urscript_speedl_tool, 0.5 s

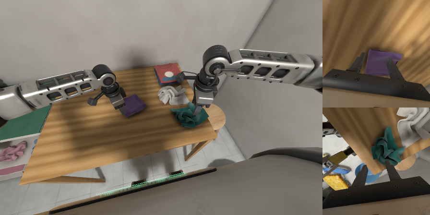R 143 371 264, 0 100 0, 12 0 99, 51. L -208 453 320, -5 100 6, -53 -8 84, 61. Base. Head -12 55. Camera 541, 0 82 57, 100 0 0

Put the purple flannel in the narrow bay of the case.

speedl(in_tool([0.000, 0.000, 0.000, 0.00, 0.00, 0.00]), a=5) # right
rq_move(138) # right
speedl(in_tool([-0.108, -0.034, 0.064, -0.07, 0.00, 0.01]), a=5) # left
rq_move(113) # left
set_base([0.000, 0.000, 0.000])
set_head([0.00, 0.00])
